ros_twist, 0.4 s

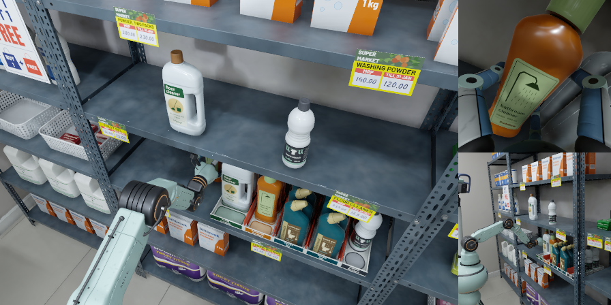R 823 67 135, 100 1 0, 1 -100 -3, 88, tips 0 -56 147, 42 27 146, -43 27 146. Base. Camera -40 -375 1071, 66 30 -69, 41 -91 0

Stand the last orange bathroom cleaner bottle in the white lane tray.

twist: {linear: {x: -0.001, y: -0.001, z: 0.018}, angular: {x: 0.00, y: 0.00, z: 0.00}}
gripper: {position: 0.073}
thumb: {thumb_x: 0.000, thumb_y: 0.000, thumb_z: 0.000}
index: {index_x: 0.000, index_y: 0.000, index_z: 0.000}
middle: {middle_x: 0.000, middle_y: 0.000, middle_z: 0.000}
cmd_vel: {linear: {x: 0.000, y: 0.000}, angular: {z: 0.000}}
